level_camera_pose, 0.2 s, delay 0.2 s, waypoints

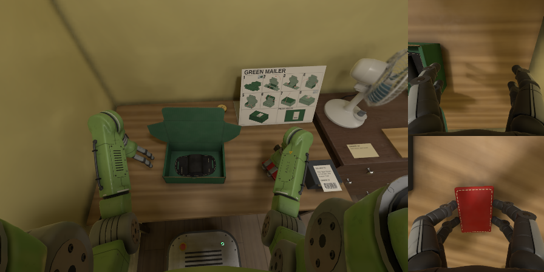R 328 784 332, 0 100 0, -90 0 -43, 61, tips 18 -40 146, 18 37 146, -18 38 146, -18 -40 146. L -295 684 320, -1 100 -1, -100 -1 0, 126, tips 18 74 146, 18 -74 147, -18 -74 147, -18 74 147. Base. Camera 814, 0 84 55, 100 0 0
R582696333500600500410500457061t500500500i500500500m500500500r500500500 L426671330499600499400499500126t500500500i500500500m500500500r500500500 B500500500

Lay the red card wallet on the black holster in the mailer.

R581673333500600500410500457047t500512498i500482496m500483497r500520497 L426671330500600500400500501126t500499501r500499500
